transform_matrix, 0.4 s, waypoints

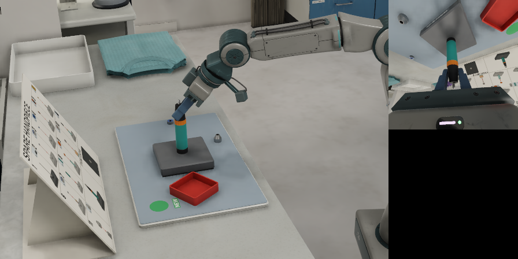R 633 -65 151, 62 -15 -77, 24 97 0, 25. Base. Camera 529 1363 852, 4 -88 -47, -100 -2 -5
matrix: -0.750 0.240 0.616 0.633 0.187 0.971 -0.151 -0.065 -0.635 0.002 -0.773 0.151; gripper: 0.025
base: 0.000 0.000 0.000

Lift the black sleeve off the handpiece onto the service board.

matrix: -0.750 0.240 0.617 0.634 0.187 0.971 -0.151 -0.066 -0.635 0.002 -0.773 0.198; gripper: 0.000
